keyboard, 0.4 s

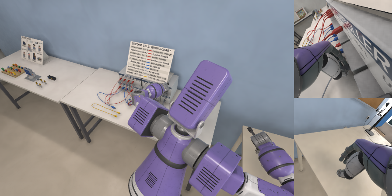R 637 921 488, 1 100 9, 100 -2 9, 25, tips 15 27 124, 24 67 125, 7 66 125, -10 41 66. L 37 1073 1114, 6 99 11, 90 0 -43, 12, tips 15 -33 124, 23 -59 126, 6 -60 125, -10 -43 56. Base. Camera 1113, -2 69 72, 100 3 0

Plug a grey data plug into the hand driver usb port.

L> d1 r1 w2 x12 thumb 1 -5 -2 index 0 2 -1 middle 0 2 -1
